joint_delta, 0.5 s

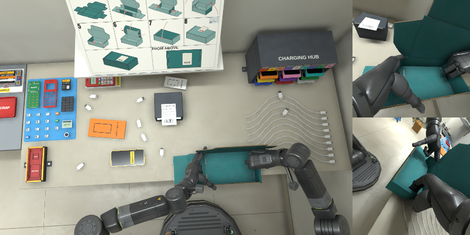R joints 44 39 -31 95 82 -92 -56, 455 -205 849, 1 -6 -100, -1 100 -6, 4, tips 15 32 123, 23 51 122, 6 51 121, -10 44 55, -22 41 51. L joints 62 40 -83 118 27 -48 120, 444 -18 870, -1 -77 -64, -98 -12 16, 96, tips 15 27 117, 24 -136 106, 4 -128 120, -9 -33 68, -20 -34 62. Torso joints 268. Base. Camera 421 124 1984, 22 -1 -98, -6 -100 0

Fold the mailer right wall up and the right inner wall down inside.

R478504503505505513491496t504528489i499495497m500496498r500500501l501500501 L489497503518480474514500t498504497i501501501m501502501r500500499l501499500 B500500500
